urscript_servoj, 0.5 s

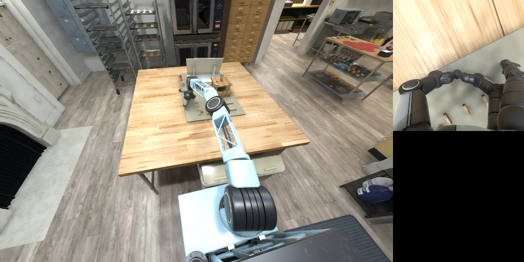R joints 11 88 58 27 -50 66 40, 1059 53 941, 17 20 -96, 85 -52 5, 13, tips 0 -22 158, 30 100 173, 0 14 160, -30 112 168. Torso joints 644. Base. Camera 16 187 1790, 62 -14 -77, -22 -98 0
servoj([0.1989, 1.5276, 1.0138, 0.4794, -0.8730, 1.1526, 0.6983])
rq_move(234)
set_thumb([0.000, -0.022, 0.158])
set_index([0.030, 0.100, 0.173])
set_middle([0.000, 0.014, 0.160])
set_ring([-0.030, 0.112, 0.168])
set_torso([0.644])
set_base([0.000, 0.000, 0.0000])

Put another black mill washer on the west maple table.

servoj([0.3947, 1.3721, 1.0610, 0.7959, -0.9033, 1.1433, 0.7858])
rq_move(255)
set_thumb([0.000, -0.019, 0.156])
set_index([0.030, 0.109, 0.169])
set_middle([0.000, 0.011, 0.159])
set_ring([-0.030, 0.116, 0.165])
set_torso([0.645])
set_base([0.000, 0.000, -0.0001])
